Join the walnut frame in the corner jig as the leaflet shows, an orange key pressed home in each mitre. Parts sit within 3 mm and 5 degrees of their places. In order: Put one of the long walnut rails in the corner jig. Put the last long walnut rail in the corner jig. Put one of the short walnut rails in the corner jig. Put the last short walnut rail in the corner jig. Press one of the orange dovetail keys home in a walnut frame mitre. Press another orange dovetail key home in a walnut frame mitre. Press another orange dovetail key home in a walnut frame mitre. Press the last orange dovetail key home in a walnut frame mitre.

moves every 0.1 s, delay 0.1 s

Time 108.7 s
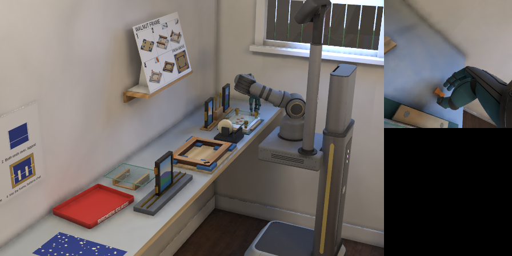C523 R582781991493599492566511575022t513522604i517557605m504557605e559713898

R500510501t500504500i500494500m500495500
R500505500t500504500i500494500m500495500
Rt500504500i500494500m500495500
R500501500t500504500i500494500m500494500
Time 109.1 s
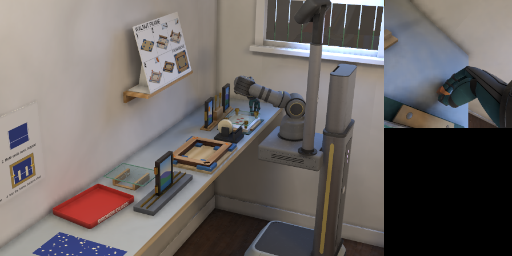C523 R582783991493599492566511575010t513527604i517550606m504551606e559715898

Rt500504500i500494500m500494500
Rt500501500i500498500m500498500
Rt500505498i500497498m500499498
Rt501508497i500496497
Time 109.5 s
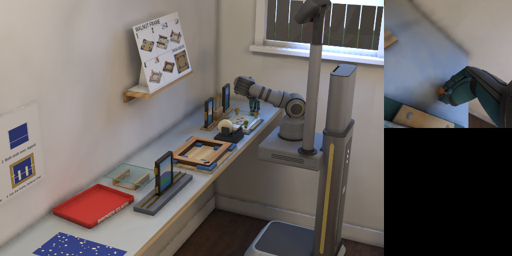C523 R582784991493599492566511575007t513527605i517547606m504548606e559715898

Ri500496498m500499499
Rt501508498i500494498m500497499
hold
Rm500496499
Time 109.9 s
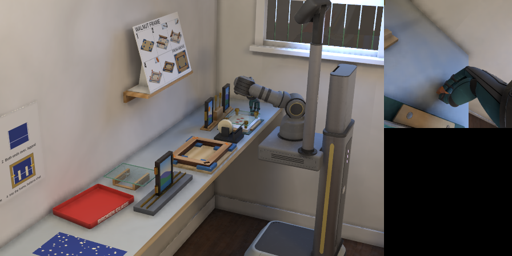C523 R582784991493599492566511575006t513528604i518547605m503548605e559715898

Rm500497499
hold
R500498500
R500487500
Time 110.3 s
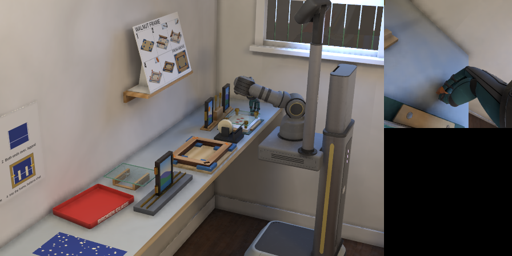C523 R582784991493599492566511575006t513528604i518547605m503548605e559715898

R499472499500499500500
R496451495500497500500
R492435489500494501500
R484429477499492501500e510473466
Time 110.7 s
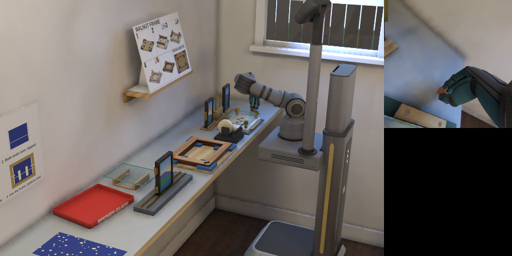C523 R581772990493599492563511577006t513528604i518547605m503548605e560709895

R477433464499491501500
R468446450498490501500
R461461440498489500500
R457476433498488500500
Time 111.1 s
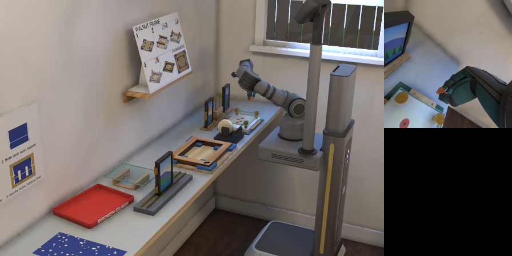C523 R573753976493599491555512583006t513528604i518547605m503548605e564703879

R454487430498488500500e517506434
R453494428498487501500e521510436
R452498427498486501500e524513440
R452500427498486501500e527513445
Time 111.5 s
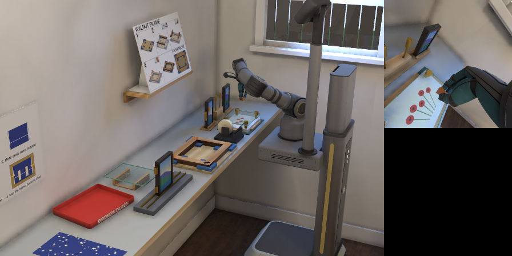C523 R558750954494599489543513589006t513528604i518547605m503548605e570705859

R453501427497485501500e529512451
R454501426497485501500
R455502425497484501500
R457504424497484501500
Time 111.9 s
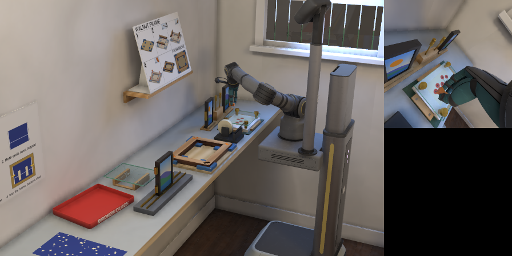C523 R544750931495599486528515595006t513528604i518547605m503548605e579709844

R460506423497484500500
R463508421498484500500e530513473
R466509420498484500500e530514475
R470511419498485501500e529514478
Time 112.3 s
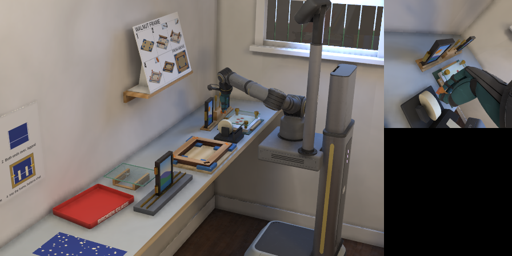C523 R532752907497599483511517598006t513528604i518547605m503548605e589713835

R473513419497485501500e528512481
R476515419497485501500e526511484
R479516418497485500500e525511486
R481517418497486500500e520511489
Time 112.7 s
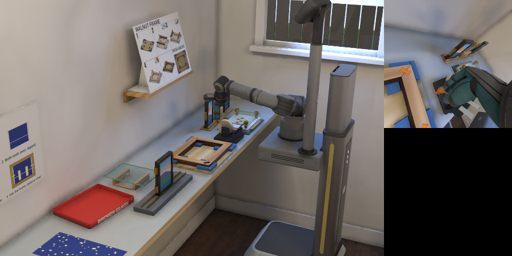C523 R524756881500598481495519598006t513528604i518547605m503548605e597716829

R482518418497486500500e516511491
R482518418498487500500e512512493
R483518418498487500500e505512495
R483518418498488500500
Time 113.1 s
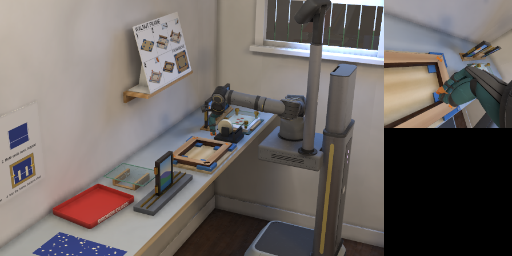C523 R518762855503598480481521596006t513528604i518547605m503548605e602720827

R483519418497489500500
R483520422497491500500
R484520428498492500500
R487518443498494500500
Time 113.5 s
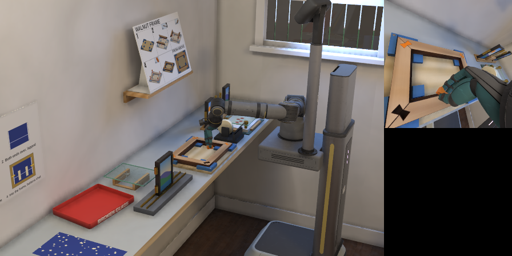C523 R513768830505597478471522593006t513528604i518547605m503548605e599723827

R491516458499495500500e485511504
R494513474e489510503
R496510484e492509502
R497506492499499500500
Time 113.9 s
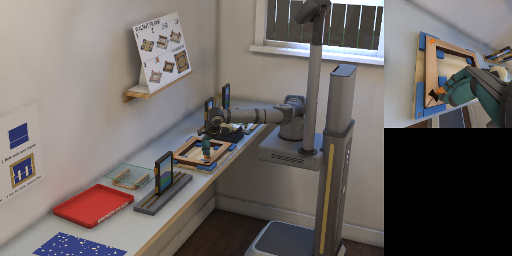C523 R511773818507597478467523592006t513528604i518547605m503548605e594727828

hold
hold
hold
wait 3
R500502501
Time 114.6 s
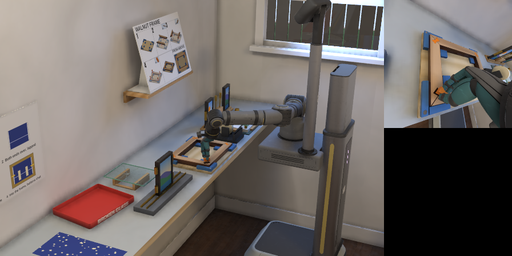C523 R511773817507597478467523591006t513528604i518547605m503548605e594727828

R499505501499501499500
R499506501
R499505502
R499503503
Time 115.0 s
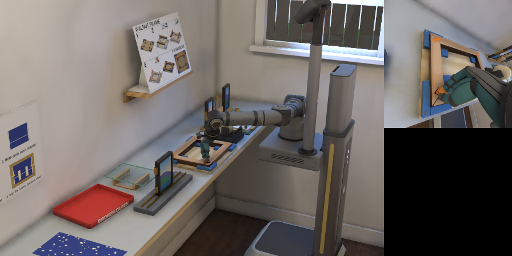C523 R510775817507597477468524591006t513528604i518547605m503548605e593728829

R499502504501500500500
R500501502504500501500
R500501500507500503500
R501501498510500504500
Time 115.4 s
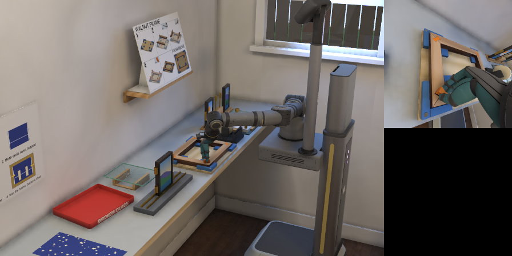C523 R510776818506598480467521592006t513528604i518546605m503548605e593728828

R501501498511500504500
R501501498510500503500
R501501498508500503500
hold
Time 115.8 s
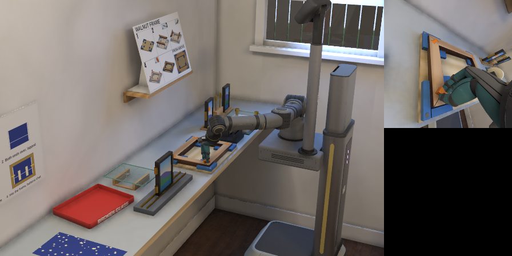C523 R511776817503600491467509594006t513528604i518546605m503548605e593731828

hold
R500500500
hold
hold
Rt501506498i499497499
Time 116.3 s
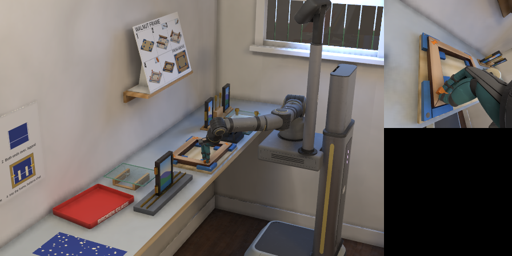C523 R511776817501600493467507594006t513528604i518546605m503548605e593732828

Rt500502500i500499500m500499500
Rt500499500i500501500m500501500
Rt500499500i500501500m500502500
R500500501t500498500i500502500m500502500
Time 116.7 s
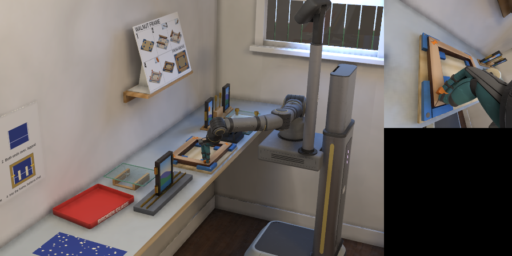C523 R511776817501600493467507594009t513526605i518547605m503549605e593732828

Rt500498500i500503500m500503500
Rt500495500i500508500m500507500
Rt500497500i500509500m500507500
Rt500499500i500509500m500507500
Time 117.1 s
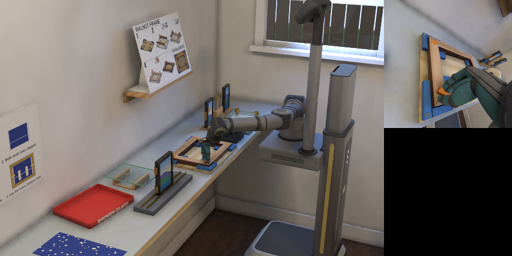C523 R511776817501600493467507594017t512523605i518552605m503554605e593732828

Ri500507500
hold
hold
R500499501i500501501
R500495500501500500500m500500501
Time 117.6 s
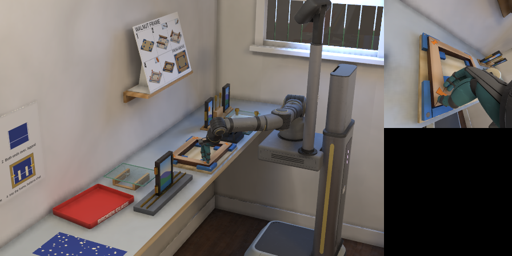C523 R511776817501600493467507594022t512523605i518558605m503558605e593732828

R501492499i500500501m500499501
R502491495502500500500i500498500m500498500
R503492491i500497500m500498500
R503497489
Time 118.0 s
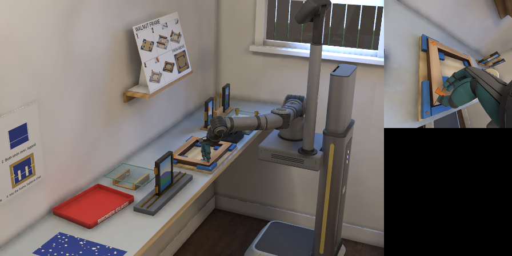C523 R511774815501600495467505594020t512523605i518557606m503556605e592731828

R502502490i500498500m500499500
R502506494
R501507497
R501508500
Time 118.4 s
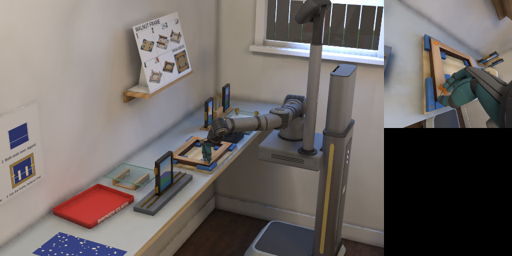C523 R512775813501600495467505594019t512523605i518555606m503556605e591731829

R500508500
R500508501
R500509500
R500510500i500501500
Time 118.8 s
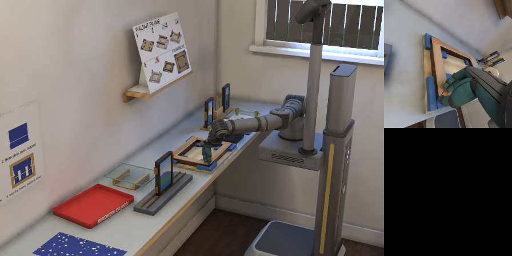C523 R512776813501600496467504594018t512523605i518554605m503554605e591732829

R500511499
R500512499i500502501
R500513499i500503501m500502501
hold
Ri500504502m500503502
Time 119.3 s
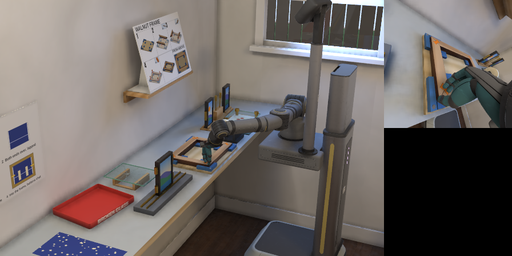C523 R512776813500600496467504594017t512523605i518553604m503553604e591732829

Ri500505502
hold
Ri501506503m500504503
Rm500505503
R501510499i501507503
R501495501500500499500
R501480504i500508502m500506502
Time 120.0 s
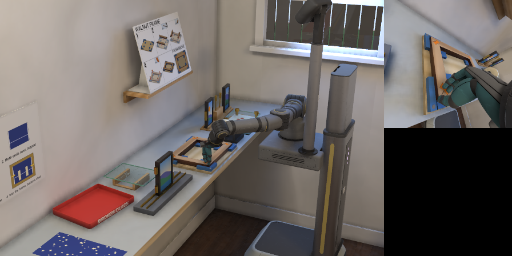C523 R512776813500600496467504594017t512523605i518553605m504554605e592732829

R501477505500500500500i500508501
Ri500502500m500501500e503479501
Ri500496499m500497499e501476503
R500496502500500500500i500495499e498475505
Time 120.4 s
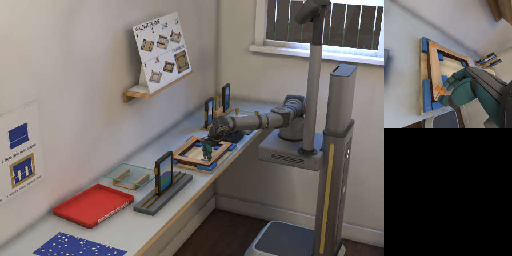C523 R512771814500600496467503594023t512523605i518560607m503559607e593727829

Rm500497499e496477506
R501495502t500498500i500500499m500501499e497476507
R508478511501500500500t500493500i500507499m500507499e509466506
R516459522502500500500t500487500i500513500m500513500
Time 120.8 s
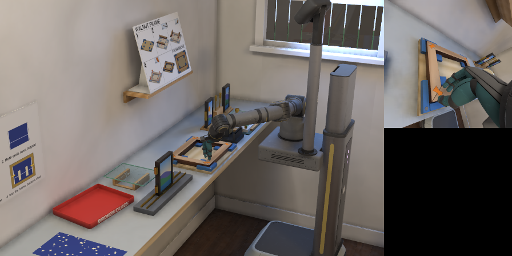C523 R512770814500600497467503594021t512523605i518556606m503556605e593719831

R524447531t500483500i500517500m500516500
R526447535503500500500t500482500i500518500m500518500
R523457532t500481500i500518500m500518500
R519469526t500483498i500516499m500517500
